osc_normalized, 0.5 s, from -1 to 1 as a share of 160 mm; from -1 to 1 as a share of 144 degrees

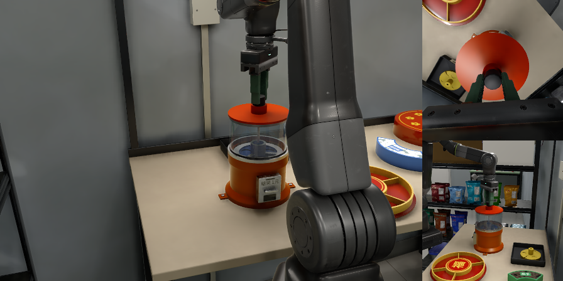R 296 -425 1069, 0 0 -100, 17 99 0, 31. Camera 35 536 1364, 35 -86 -38, -93 -37 -3

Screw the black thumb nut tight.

[0.000, 0.000, 0.027, 0.001, 0.000, -0.004, 0.04]
